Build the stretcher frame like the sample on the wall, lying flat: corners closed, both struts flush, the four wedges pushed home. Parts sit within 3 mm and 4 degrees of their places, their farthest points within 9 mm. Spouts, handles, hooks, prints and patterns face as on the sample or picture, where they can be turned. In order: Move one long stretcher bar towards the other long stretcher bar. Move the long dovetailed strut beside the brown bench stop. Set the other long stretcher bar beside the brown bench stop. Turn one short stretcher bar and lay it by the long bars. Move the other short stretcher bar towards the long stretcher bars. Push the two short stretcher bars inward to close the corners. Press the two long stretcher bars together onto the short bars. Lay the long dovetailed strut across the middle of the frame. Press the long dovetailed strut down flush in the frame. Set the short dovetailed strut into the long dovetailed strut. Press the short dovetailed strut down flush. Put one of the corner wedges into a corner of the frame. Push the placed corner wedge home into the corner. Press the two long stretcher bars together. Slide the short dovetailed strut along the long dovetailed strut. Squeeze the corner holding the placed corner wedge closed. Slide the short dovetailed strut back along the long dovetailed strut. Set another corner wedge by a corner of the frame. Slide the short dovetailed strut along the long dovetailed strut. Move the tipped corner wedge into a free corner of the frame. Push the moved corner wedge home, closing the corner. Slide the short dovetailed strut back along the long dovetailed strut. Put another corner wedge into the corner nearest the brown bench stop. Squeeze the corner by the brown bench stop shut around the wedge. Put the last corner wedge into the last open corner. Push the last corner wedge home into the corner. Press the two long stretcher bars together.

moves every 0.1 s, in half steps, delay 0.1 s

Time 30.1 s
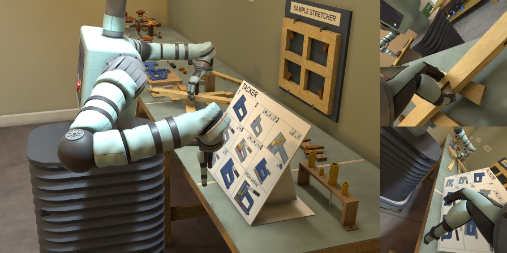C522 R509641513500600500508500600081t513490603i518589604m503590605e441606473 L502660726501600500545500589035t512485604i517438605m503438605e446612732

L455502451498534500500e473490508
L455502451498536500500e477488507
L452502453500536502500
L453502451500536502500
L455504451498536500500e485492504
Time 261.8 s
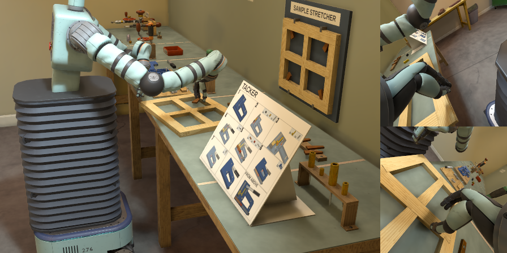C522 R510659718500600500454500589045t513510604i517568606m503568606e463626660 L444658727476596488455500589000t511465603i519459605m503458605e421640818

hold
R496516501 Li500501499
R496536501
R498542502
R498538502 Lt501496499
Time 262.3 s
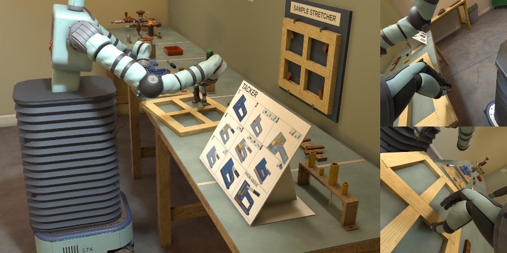C522 R510663718500600500454500589045t513510604i517568606m503568606e462628661 L444658727476596488455500589000t511465603i519460605m503458605e421640818

R498532502 Li500499500
R498526502
R496514501 Lt501496499
hold
R498496500
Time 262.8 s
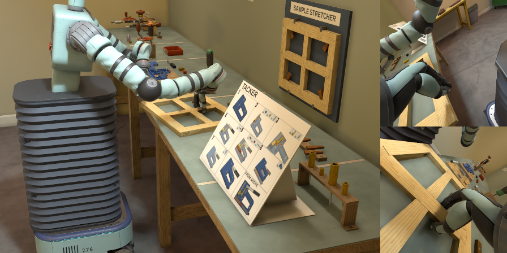C522 R510672718500600500454500589045t513510604i517568606m503568606e460631663 L444658727476596488455500589000t511466604i518460605m503458605e421640818

Rt500504500i500497500m500497500
Rt500506500i500495500m500495500
R498496502i500495500m500495500
Rt500505500i500494500m500494500
Rt500504500i500494500m500494500
Rt500504500i500494500m500494500
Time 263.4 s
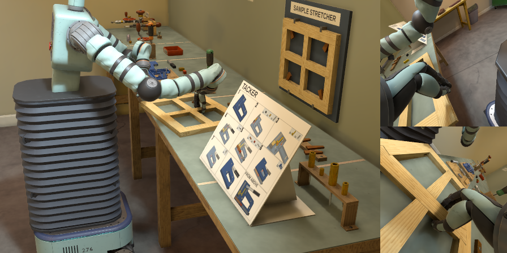C522 R510672718500600500454500589036t513515604i517563606m503563605e460631663 L444658727476596488455500589000t511466604i518460605m503458605e421640818

Rt500499500i500494500m500494500
Rt500503499i500497499m500499499 Li500498500
Rt501510498i500494498m501498498
Rt501517496i500491497m501497498
Rt501518496i500490497m500495498
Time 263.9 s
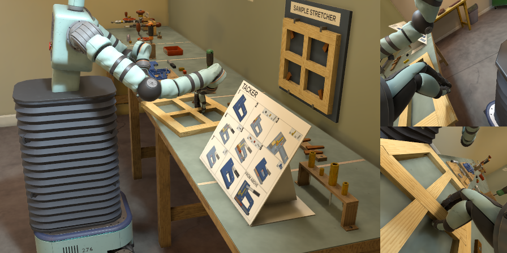C522 R510672718500600500454500589028t513517604i518557605m504558605e460631663 L444659727476596488455500589000t511465604i518460605m503458605e421640818

Rm500495499 Lt501497498i501499500
Ri500489497
hold
Lt501497499i500498500
hold
R498496500
R500496488500502500500
R502496474500504500500
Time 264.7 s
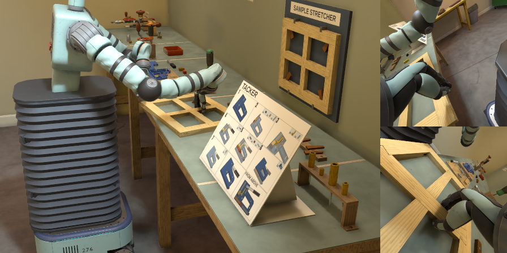C522 R510672718500600500454500589027t513518604i518557605m504558605e460631663 L444658727476596488455500589000t511466603i518460605m503458605e421640818

R503496468500504500500
R503496468500506500500
R503496466500506500500
R505496466500504500500
R505496468498504500500
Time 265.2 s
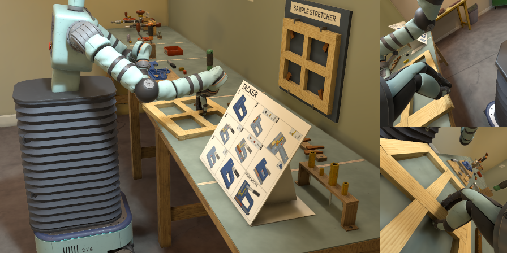C522 R511672710500600501458499591027t513518604i518557605m504558605e459631658 L444658727476596488455500589000t511466603i518460605m503458605e421640818

R503496468498506500500
R503496466500506500500
R503496466500506498500t503516496
R502496470500506498500
R502496474500504500500
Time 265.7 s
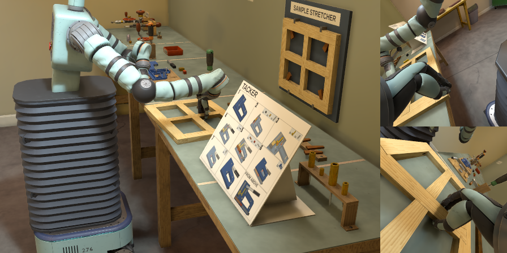C522 R513672699500600500464500593027t513518604i518557605m504558605e457630653 L444658727476596488455500589000t511466603i518460605m503458605e421640818

R500496484
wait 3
Rt501508499i499495499m500497499
Rt499500500i500499500m500499500
Rt500499500i500501500m500501500 Li500499500
Rt500499500i500502500m500502500 Lt501496499
Rt500498500i500502500m500503500
Rt500498500i500503500m500503500
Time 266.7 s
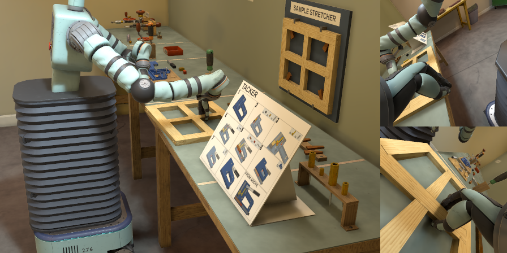C522 R513672696500600500465500594031t513516604i518559606m504560605e456629651 L444658727476596488455500589000t511466603i518460605m503458605e421640818

Rt500493500i500508500m500508500
Rt500495500
Rt500497500
hold
hold
Ri499501500
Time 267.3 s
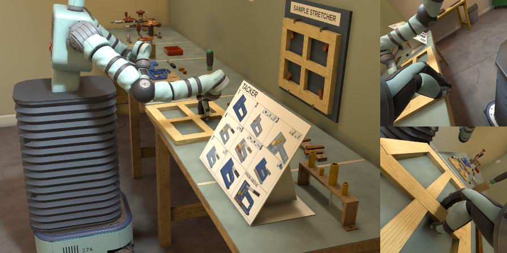C522 R513672696500600500465500594045t513510604i518568606m504568605e456629651 L444658727476596488455500589000t511466603i518460605m503458605e421640818

Lt501497499
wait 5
R498488500e503502507
R498476500 Li501498500
R498462502
R498450502
R498450502
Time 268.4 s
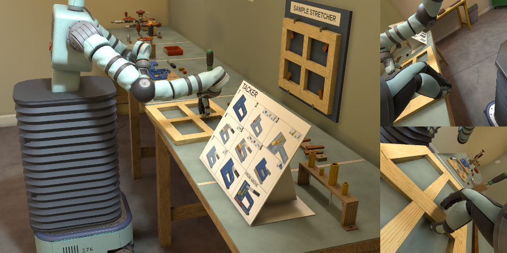C522 R514669696500600500465500594045t513510604i517568606m504568605e457628650 L444659727476596488455500589000t511466603i519460605m503458605e421640818

R498458502
R498470502
hold
hold
hold
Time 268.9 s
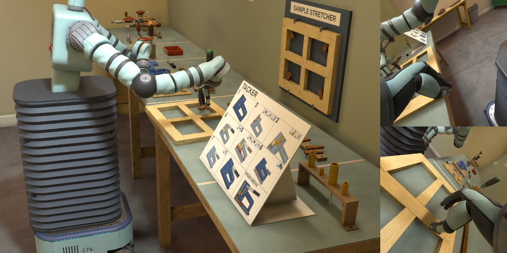C522 R514659696500600500465500594045t513510604i517568606m504568605e458623648 L444658727476596488455500589000t511466603i519460605m503458605e421640818

B503497500
B510487501
R500498498 B519476502
Li500499500 B524470502
B521473501
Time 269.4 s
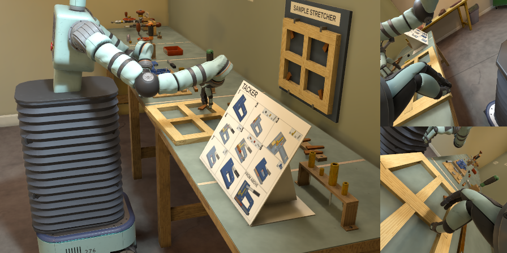C522 R518658694501600500465500594045t513510604i517568606m504568605e464623645 L448658724477597488454500589000t511466603i519460605m503458605e426640814

B512484500
Lt501496499
hold
hold
hold
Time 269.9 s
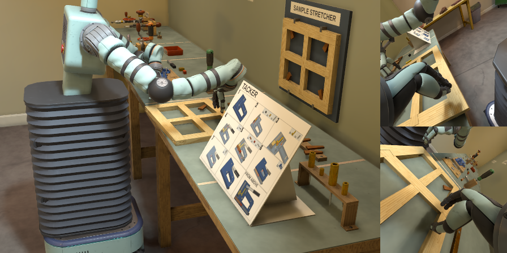C522 R527658688500600500464500593045t513510604i517568606m504568605e472623639 L457658718477597488454500589000t511466603i519460605m503458605e434640809

hold
hold
Lt501497499
hold
hold
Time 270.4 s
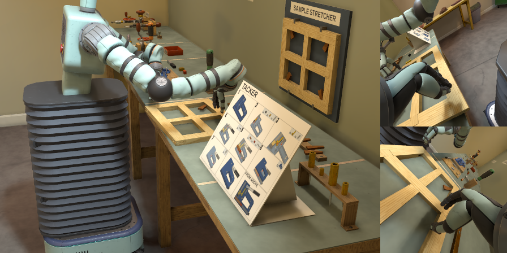C522 R528659687500600501464499593045t513510604i517568606m504568605e472623639 L458659717476596488454499589000t511465603i519460605m503458605e434640809

R495496503t500501500m500499500 L500498502
R492500511500494498500t500503500i500498500 L515498508500496500500t501498499i501498500m500500499
R485502522501488496500t500508499i500495499m500497499 L532498517500492498500t500501500i501495501m500498500
R474502537503482494500t500504500i500496500m500496500 L552500530500488498500t500507500i501489501m500493500
R467502548505476493500t500504500m500497500 L567500538503484496500t500504500i500491501m500496500
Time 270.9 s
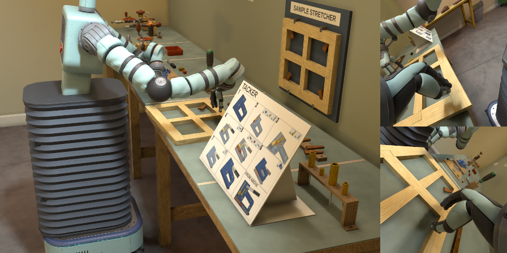C522 R526659690502600501460500592041t513513604i517566605m504567605e472624640 L461659719477597488452500588000t511466603i519460605m503458605e434640810

R464504555505472493500t500500501i500499500 L576500544503482496500t501508500i500489500m500492500
R461506557505470493500t500503500i500495500m500495500 L582500545503480496500t501504501i499495500m500496501e507488505
R461506557505468491500t500504500m500495500 L584500545503480496500t501507501i499492500m500492501e508490501
R459506557507470493500t500505500i500495500m500495500 L584500545503480496500t501503501i499496500m500496500
R462506553507472493500i500495500m500495500 L584500545503480496500t501506500i500493500m500493500
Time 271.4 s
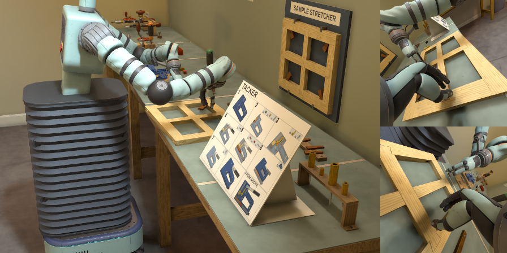C522 R517661705508599506437500578030t513518604i517560605m504561605e471629645 L483660731481597486438499578014t512474604i518447606m503449606e436636813

R467504548505474493500t500504500i500495500m500495500 L582500545503480494500t500502500i500499500m500498500
R474504537505480497500t499504500i500495500m500495500 L582500545505480495500t500507500i500494500m500493500
R482500526504488499500t499504500i500496500m500496500 L582500545505482497500t500502501i499499500m500498500
R490498513502494498500t500501500i500499500m500499500 L579500540503482496500t501506500i499494499m500493499
Rt501505499i500496499m500498499 L571498537503482496500t501501500i500499500m500498500
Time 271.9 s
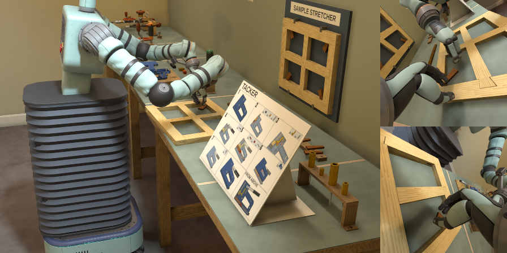C522 R509663716511598513423500563017t513524605i517553605m504554605e472633651 L507661743486598486425498566028t512481605i518440606m503441605e441630811

Rt500502500i500499500m500499500 L552498530503486496500t500505500i500495500m500495500
Rt500504499i500497499 L534498519503492496500
Rt501509497i500494498m500497499 L515498508502496498500
Rt500499500i500501500m499500500 L504496503
Rt500497501m500501500 L498496502
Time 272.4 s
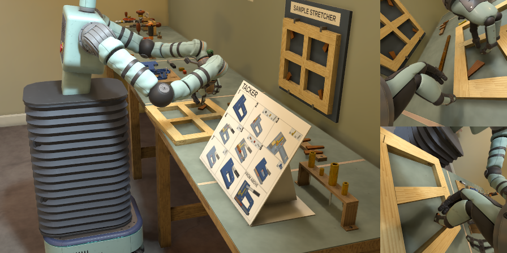C522 R509663717511598514422500563011t513528604i517550605m504552605e472633651 L520661749489598487418498558038t512486605i518436606m503436605e445625808

Rt499495502m500501501
hold
hold
R501502510495500503500t500497500i500503501m500503500 L498514502
R501508520491500509500t500498500 L498530502
